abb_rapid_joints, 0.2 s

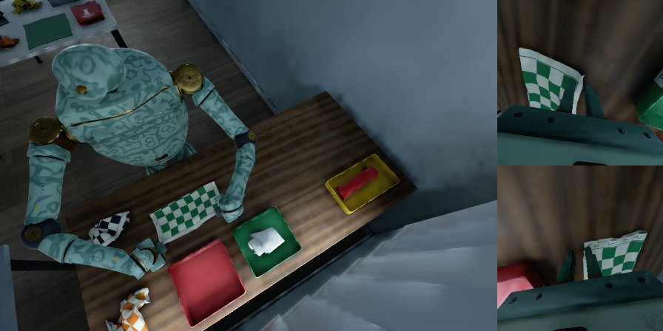R joints 90 30 -100 77 -106 93 101, 515 -155 30, -28 14 -95, -96 -12 26, 20. L joints 63 24 -55 81 119 -132 7, 500 133 37, -28 -15 -95, 96 1 -28, 20. Torso joints 256. Base. Camera 763 118 1005, -37 21 -91, 50 87 0
T_ROB_R: MoveAbsJ [90.4,29.7,-100.1,76.7,-105.9,93.3,100.7], vmax, fine, tool0;
T_ROB_R: g_MoveTo 19.8;
T_ROB_L: MoveAbsJ [63.5,23.7,-55.4,81.4,119.0,-131.6,7.3], vmax, fine, tool0;
T_ROB_L: g_MoveTo 20.0;
Set_torso [255.9];
Set_base [0.0,0.0,0.0];

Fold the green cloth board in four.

T_ROB_R: MoveAbsJ [93.0,30.9,-100.4,80.1,-106.6,93.8,97.2], vmax, fine, tool0;
T_ROB_R: g_MoveTo 37.8;
T_ROB_L: MoveAbsJ [66.6,25.6,-59.1,89.7,120.0,-130.4,19.3], vmax, fine, tool0;
T_ROB_L: g_MoveTo 38.0;
Set_base [0.1,-0.1,0.0];
